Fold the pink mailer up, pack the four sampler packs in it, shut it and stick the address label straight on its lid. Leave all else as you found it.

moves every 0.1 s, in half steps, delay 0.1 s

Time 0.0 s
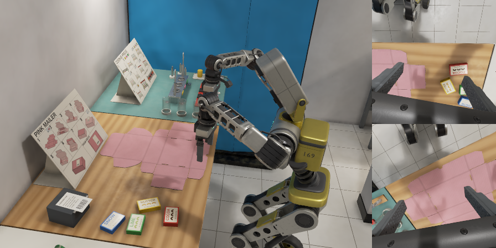C532 R536714632500600500463500407110e589672679 L526714544500600500463500407110e574677493

hold
R500496500 L500496500
R500488500e500488500 L500488500e500488500
R500476500e500474500 L500476500e500474500
R500464500e500464500 L500464500e500464500
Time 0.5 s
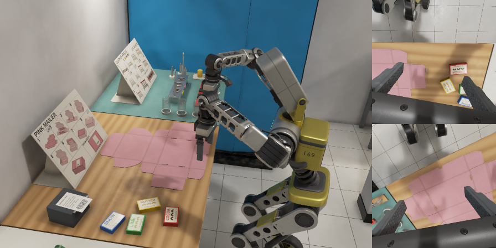C532 R536712632500600500463500407110e589671679 L526712544500600500463500407110e574676493

R500456500e501460498 L500456500e502458501
R500450500e499458497 L500450500e501456503
R500454500e501458498 L500454500e499458502
R500460500e500460500 L500460500e500460500
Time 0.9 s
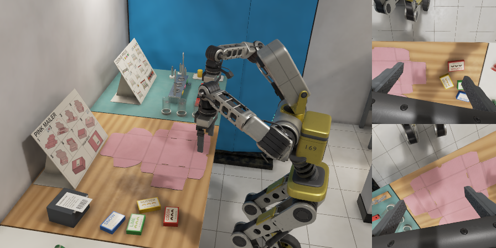C532 R536702632500600500463500407110e589662678 L526702544500600500463500407110e575667494

R500460500e500460500 L500460500e500460500
R500460500e500460500 L500458500e500460500
R500462500e500460500 L500462500e500460500
R500462500e500460500 L500462500e500460500
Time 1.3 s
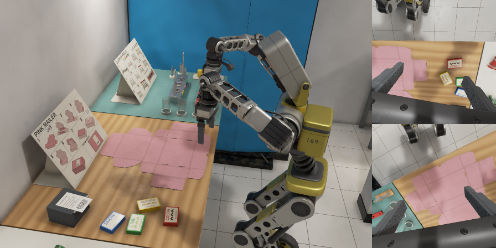C532 R535693632500600500463500407110e589653678 L526693544500600500463500407110e574658494

R500460500e500460500 L500460500e500460500
R500460500e500460500 L500460500e500460500
R500460500e500460500 L500462500e500460500
R500462500e499460502 L500462500e500462500
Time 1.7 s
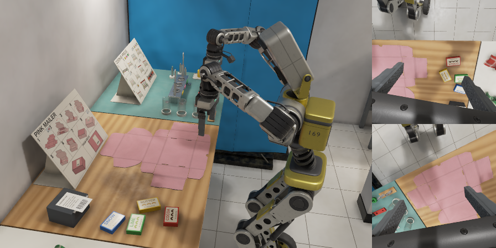C532 R535684632500600500463500407110e589644678 L526685544500600500463500407110e575650494

R500460500e500460500 L500460500e500460500
R500460500e500460500 L500460500e500460500
R500462500e499460502 L500462500e500460500
R500468500e498460504 L500466500e499462497
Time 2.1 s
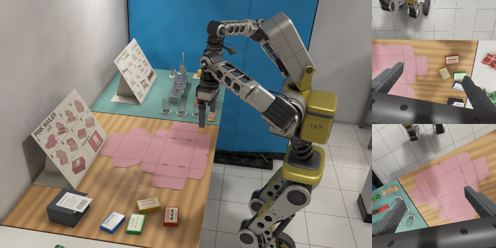C532 R536675632500600500463500407110e589635678 L526676544500600500463500407110e575641494

R500476500e500466504 L500476500e497470496
R500488500e499480502 L500488500e499484497
L500496500
hold
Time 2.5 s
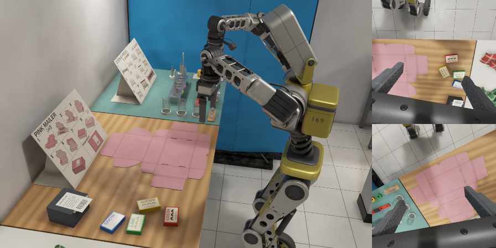C532 R536671632500600500463500407110e589629679 L526672544500600500463500407110e574634493

hold
hold
R500498500
B502500506
B508500520
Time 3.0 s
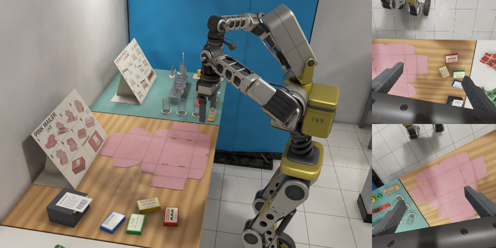C532 R535671632500600500463500407110e589629679 L526672543500600500463500407110e574634493

B515500538
R496500498 L496502498 B520501551
L499502497 B522501556
R499500497 B520501551
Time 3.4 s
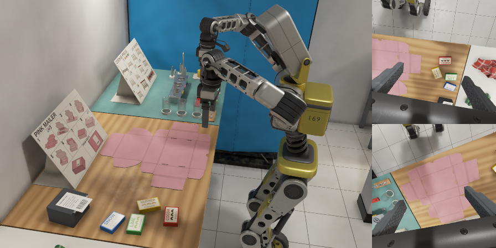C532 R525671622500600500475500403110e576629676 L527672533500600500474500403110e580634490

B515501538
B507501519
L501498503
R503498504 L501498503
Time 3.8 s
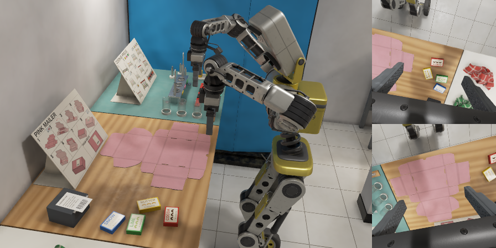C532 R518671613500600500484500401110e560629671 L528672525500600500484500401110e586635487

hold
hold
hold
hold
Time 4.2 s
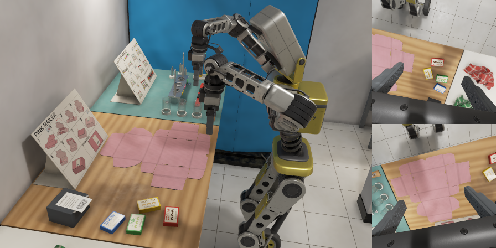C532 R519671614500600500484500401110e561629671 L528672526500600500484500401110e586634487

hold
hold
R503518513495510493460 L499504502502500501460
R505540525487522482460 L499508506504498500460
R510564541477536470460 L496514512508498502460
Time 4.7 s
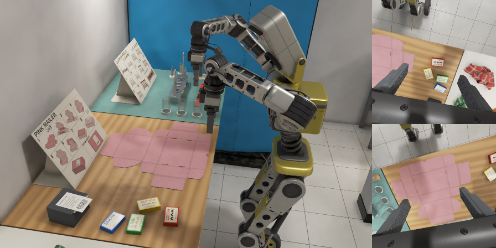C532 R519674615504600497479498402078e560630673 L528672526500600501484501401078e586635487

R516580548472548463460 L495520515513496502460
R525584548471552456500e504562589 L495526518516496504500
R531578540472554454500 L495530522520496506500
R534568531472556454500 L494536524521496506500
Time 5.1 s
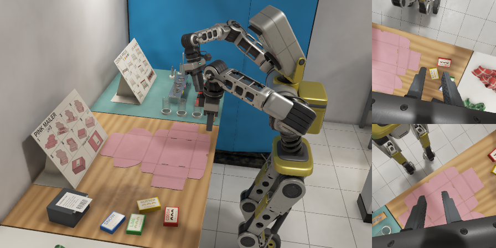C532 R523690625527592471444491418030e559641690 L527677529497599511486511402029e586639484

R535560524473556452500 L492540525521498506500
R534550517474554453500 L492542529522500509500
R530540511474554453500e537550559 L492542529521502511500
R526528506475554452500 L493542528519506512500
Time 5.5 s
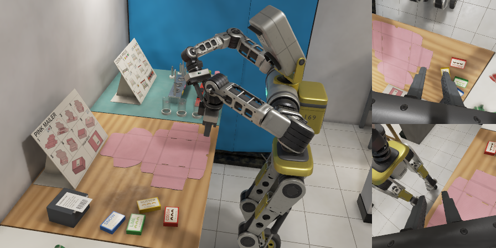C532 R531703630537571441414503449030e565656707 L525686535491596527486526404029e585650478

R521518502475554452500 L492542529514508512500
R513510500475552452500 L492542529512510513500
R505500498474552451500 L493540528509512513500
R493488496474554451500 L491540527506512514500
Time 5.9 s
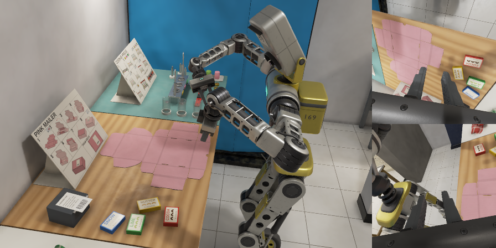C532 R534706630529544415406531484030e574665718 L524695542485591538477534409029e583665475

R481478497474554451500e545522527 L491542527504514513500
R469464500473552452500e537510519 L493542528504514513500
R454452501473552452500 L494542526503512513500e487560504
R438436502472552454500 L494540526501512512500
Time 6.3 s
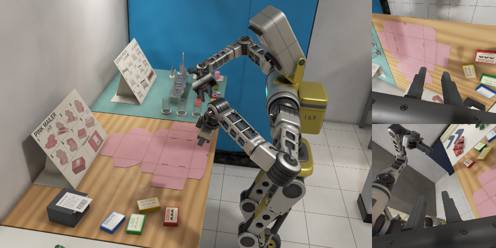C532 R529700630503519402423563510030e584671724 L522704548480588543465535413029e580678474

R423428506470554453500 L493542523501510512500
R410424510470554453500 L494544524499508511500e489540508
R402424513469554455500 L494544524500508509500
R398440515470552453500 L494542524498506508500
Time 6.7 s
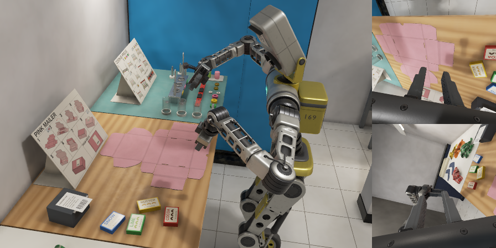C532 R511685631467503406457589517030e587670725 L520714553476586545455531416029e578687475

R398462520469552451500 L494542524499504506500
R404490525469552451500 L494542526500504504500
R414520528469550451500 L494544524498502504500
R425548533469548451500 L496542525
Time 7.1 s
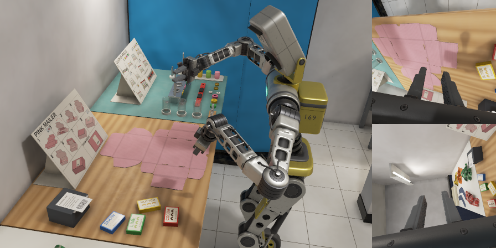C532 R490679636434502425498600504030e583671723 L519723559474585545451529418029e575694477

R435570539467548450500 L496542525497498501500
R450590544467550450500e488600480 L495542527497494501500
R465604547469550451500 L495542527497492501500
R483614547469552451500 L496542525496492498500
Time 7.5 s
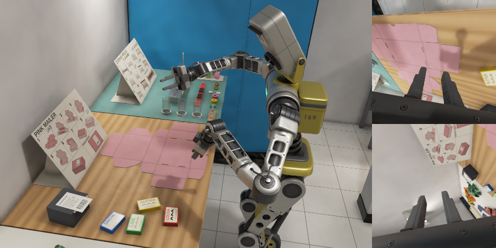C532 R478695645414516451532591474030e579690720 L518732564472586543453527416029e572704482

R501624547467552450500 L495542522496492495500
R518626545468552452500 L494542524495490497500
R534626544468552452500 L494542524493486496500
R550622543468552452500 L495544522493486496500
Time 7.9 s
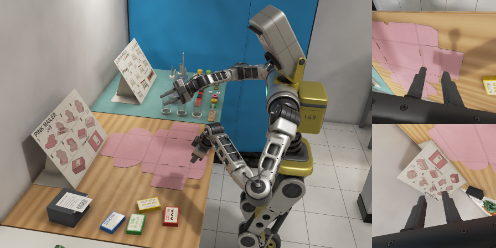C532 R479722655411541478545566439030e580705716 L517742570471588538460524412029e568713488

R565616540467552454500e525532495 L495544522491486495500
R578606535467554454500 L495542522489484495500
R590594535467554454500 L496542521487484495500
R599578530465552453500 L497538519487484495500
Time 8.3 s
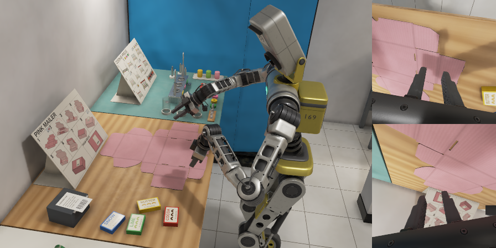C532 R494746663426567498532532411030e586713714 L516751575470591528472519406029e564721497

R608562526465550453500 L498532517488486496500
R615546525465550453500 L498528513490490497500
R615530521467546454500e543480526 L499522511492492498500
R593514516473536464500 L500516509494492499500
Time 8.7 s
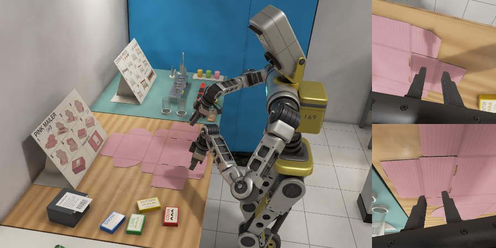C532 R518759669453588501501501400030e595715717 L515758578471594517481512402029e560727505

R566504511481526475500 L499510506496494500500
R536502505491512487500
L500500500498500499500
R498500499499500497500
